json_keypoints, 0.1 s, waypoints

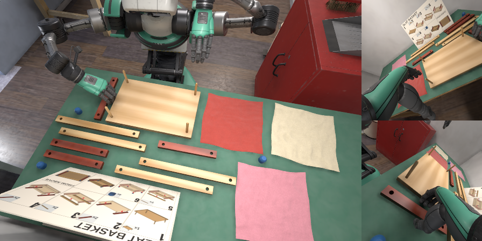R 549 -178 823, 0 0 -100, 6 100 0, 43, tips 15 18 124, 21 76 125, 4 75 124, -12 77 122, -28 79 109. L 411 199 998, 0 0 -100, -100 0 0, 96, tips 15 12 123, 21 -106 124, 4 -106 125, -13 -107 122, -28 -104 102. Base. Camera 1012 198 1511, -48 -4 -88, -10 99 1
{"right": {"points": [549.8, -178.7, 943.1, 547.5, -209.5, 823.0, 551.2, -147.0, 823.3], "thumb": [14.7, 17.9, 124.0], "index": [20.8, 76.2, 125.3], "middle": [4.3, 74.9, 124.2], "ring": [-12.2, 76.9, 121.6], "little": [-27.5, 79.1, 109.0]}, "left": {"points": [410.7, 199.3, 1118.4, 352.7, 199.3, 998.4, 468.7, 199.3, 998.4], "thumb": [15.1, 12.0, 123.1], "index": [21.1, -105.7, 124.2], "middle": [4.0, -106.2, 125.3], "ring": [-12.5, -106.9, 121.6], "little": [-28.1, -104.4, 102.2]}, "base": [0.0, 0.0, 0.000]}

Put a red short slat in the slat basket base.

{"right": {"points": [550.5, -176.2, 935.9, 547.2, -210.4, 816.7, 551.6, -147.2, 815.3], "thumb": [14.8, 17.6, 124.0], "index": [20.8, 75.9, 125.8], "middle": [4.3, 76.5, 124.6], "ring": [-12.2, 76.7, 121.6], "little": [-27.5, 79.0, 109.0]}, "left": {"points": [412.1, 199.4, 1118.3, 354.1, 199.4, 998.3, 470.1, 199.3, 998.2]}}
